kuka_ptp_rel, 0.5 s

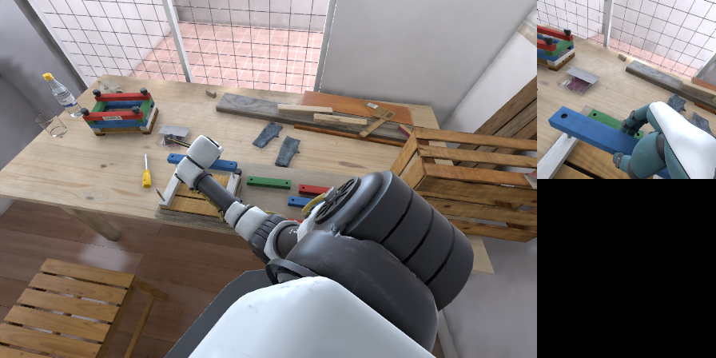R joints 20 6 77 -19 -62 71, 573 -336 142, 30 18 -94, 49 -87 -1, 26, tips 16 26 124, 25 66 125, 8 67 125, -10 42 56, -22 41 51. Torso joints 450. Base. Head -51 54. Camera 38 -61 793, 37 -45 -81, -77 -64 0

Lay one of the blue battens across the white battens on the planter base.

PTP_REL {A1 0.25, A2 -0.64, A3 -10.27, A4 -3.03, A5 8.97, A6 4.06}
GRIP(11.0)
